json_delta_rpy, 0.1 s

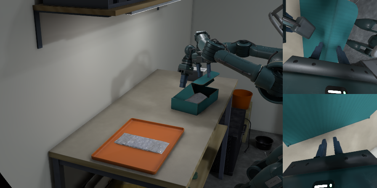R 625 -33 80, -2 35 -94, -1 94 35, 22. L 486 -10 178, -16 0 -99, -99 1 16, 46. Base. Camera -231 1622 738, 53 -77 -36, -82 -57 1

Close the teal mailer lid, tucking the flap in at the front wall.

{"right": {"position": {"x": -1.5, "y": 6.9, "z": -8.0}}, "left": {"grip": 0.41}}
